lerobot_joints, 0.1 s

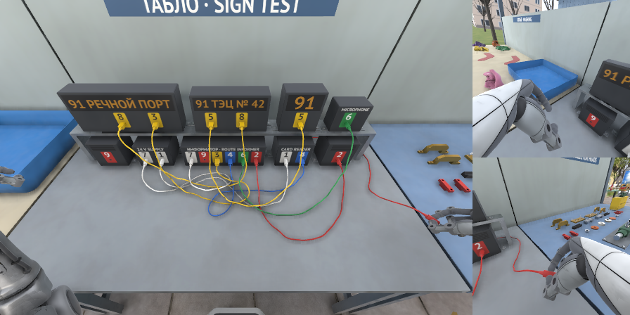R joints -28 33 30 133 38 -65 62, 388 -558 910, 47 36 -80, 61 -79 0, 0, tips 18 39 121, 21 61 123, 7 49 67, -11 46 60. L joints 11 23 44 138 23 -108 56, 446 560 1046, 58 -28 -77, -43 -90 0, 15, tips 16 -28 122, 18 -73 124, 7 -47 80, -11 -44 71. Torso joints 734. Base. Head 0 46. Camera 132 -1 1435, 70 0 -72, 0 -100 0
{"right_j1.pos": -27.8, "right_j2.pos": 32.6, "right_j3.pos": 30.3, "right_j4.pos": 133.1, "right_j5.pos": 37.8, "right_j6.pos": -64.5, "right_j7.pos": 61.6, "right_grip.pos": 0, "right_thumb_x.pos": 17.8, "right_thumb_y.pos": 38.7, "right_thumb_z.pos": 121.1, "right_index_x.pos": 21.2, "right_index_y.pos": 61.4, "right_index_z.pos": 123.1, "right_middle_x.pos": 6.8, "right_middle_y.pos": 48.7, "right_middle_z.pos": 67.4, "right_ring_x.pos": -10.9, "right_ring_y.pos": 46.5, "right_ring_z.pos": 59.9, "left_j1.pos": 11.2, "left_j2.pos": 23.0, "left_j3.pos": 44.0, "left_j4.pos": 138.2, "left_j5.pos": 22.7, "left_j6.pos": -108.3, "left_j7.pos": 56.0, "left_grip.pos": 15, "left_thumb_x.pos": 16.1, "left_thumb_y.pos": -28.5, "left_thumb_z.pos": 121.7, "left_index_x.pos": 17.7, "left_index_y.pos": -72.9, "left_index_z.pos": 124.0, "left_middle_x.pos": 7.0, "left_middle_y.pos": -47.2, "left_middle_z.pos": 79.7, "left_ring_x.pos": -10.9, "left_ring_y.pos": -43.5, "left_ring_z.pos": 71.0, "t1.pos": 734.5, "forward.pos": 0.0, "left.pos": 0.0, "turn_left.pos": 0.0, "pan.pos": -0.1, "tilt.pos": 45.9}

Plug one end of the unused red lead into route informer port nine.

{"right_j1.pos": -22.8, "right_j2.pos": 20.4, "right_j3.pos": 23.7, "right_j4.pos": 136.7, "right_j5.pos": 12.8, "right_j6.pos": -72.1, "right_j7.pos": 73.1, "right_grip.pos": 0, "right_thumb_x.pos": 19.8, "right_thumb_y.pos": 65.7, "right_thumb_z.pos": 108.1, "right_index_x.pos": 24.2, "right_index_y.pos": 36.4, "right_index_z.pos": 106.1, "right_middle_x.pos": 6.8, "right_middle_y.pos": 48.7, "right_middle_z.pos": 67.5, "right_ring_x.pos": -10.9, "right_ring_y.pos": 46.5, "right_ring_z.pos": 60.0, "left_j1.pos": 11.2, "left_j2.pos": 23.0, "left_j3.pos": 44.1, "left_j4.pos": 138.2, "left_j5.pos": 22.7, "left_j6.pos": -108.2, "left_j7.pos": 56.0, "left_grip.pos": 15, "left_thumb_x.pos": 16.0, "left_thumb_y.pos": -28.3, "left_thumb_z.pos": 121.7, "left_index_x.pos": 17.7, "left_index_y.pos": -72.7, "left_index_z.pos": 124.0, "left_middle_x.pos": 7.0, "left_middle_y.pos": -46.8, "left_middle_z.pos": 79.2, "left_ring_x.pos": -10.9, "left_ring_y.pos": -43.7, "left_ring_z.pos": 70.3, "t1.pos": 734.4, "forward.pos": 0.1, "left.pos": -0.1, "turn_left.pos": 0.0, "pan.pos": -0.1, "tilt.pos": 45.9}
